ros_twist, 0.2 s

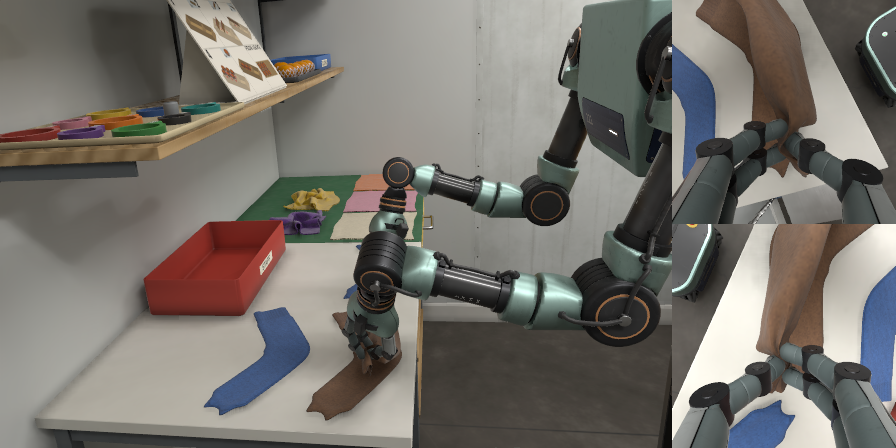R 520 -174 112, 19 26 -95, 84 46 29, 0, tips 0 -8 145, 12 5 146, -12 5 147. L 517 134 113, 18 -44 -88, -82 43 -37, 0, tips 0 9 144, 12 -5 146, -12 -4 146. Base. Camera 401 954 630, 17 -93 -32, -98 -16 -7

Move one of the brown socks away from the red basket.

right_twist: {linear: {x: 0.058, y: 0.003, z: -0.065}, angular: {x: -0.16, y: 0.12, z: -0.02}}
right_gripper: {position: 0.000}
right_thumb: {thumb_x: 0.000, thumb_y: 0.000, thumb_z: 0.000}
right_index: {index_x: 0.000, index_y: 0.000, index_z: 0.000}
right_middle: {middle_x: 0.000, middle_y: 0.000, middle_z: 0.000}
left_twist: {linear: {x: 0.055, y: 0.000, z: -0.065}, angular: {x: 0.22, y: 0.13, z: 0.04}}
left_gripper: {position: 0.000}
left_thumb: {thumb_x: 0.000, thumb_y: 0.000, thumb_z: 0.000}
left_index: {index_x: 0.000, index_y: 0.000, index_z: 0.000}
left_middle: {middle_x: 0.000, middle_y: 0.000, middle_z: 0.000}
cmd_vel: {linear: {x: 0.000, y: 0.000}, angular: {z: 0.00}}
